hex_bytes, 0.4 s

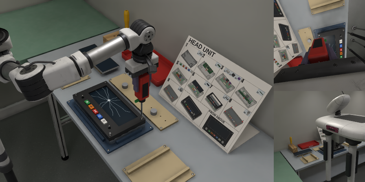R 24 726 876, 1 100 1, -81 1 -58, 42. Base. Camera 1804, 1 65 76, 100 -1 0

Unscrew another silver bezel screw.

71A7FA6B7800800800B5B800800800
